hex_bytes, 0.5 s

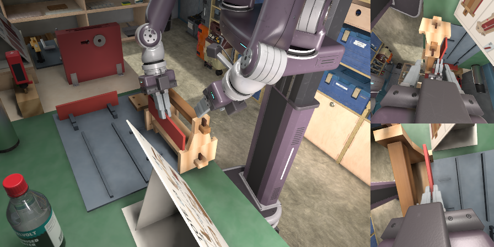R -41 509 667, 22 92 -34, -85 0 -53, 8. L 79 406 563, -30 81 51, -87 -1 -50, 56. Camera 656, 3 63 77, 100 -4 0

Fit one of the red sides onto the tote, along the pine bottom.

7C98048427FE85F7FFEA9800800800800800800674
